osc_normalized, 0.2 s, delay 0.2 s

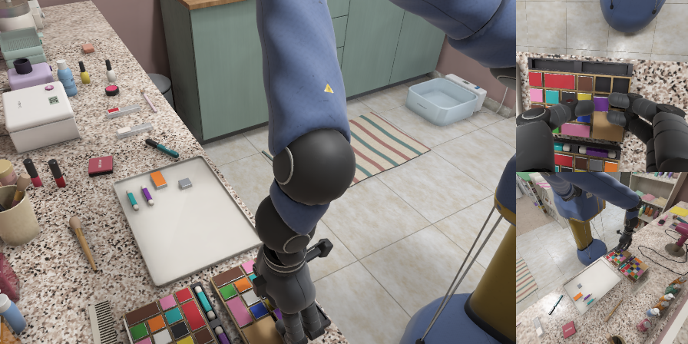R 666 -315 28, -11 -7 -99, 24 97 -9, 18, tips 0 -22 159, 15 19 160, -15 18 161. Base. Camera 966 -56 667, -53 -56 -64, -73 68 0

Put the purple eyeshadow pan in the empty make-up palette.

[0.005, 0.004, -0.009, 0.031, -0.035, 0.000, 0.95, 0.000, 0.000, 0.000, 0.000, 0.000, 0.000, 0.000, 0.000, 0.000, 0.000, 0.000, 0.000]
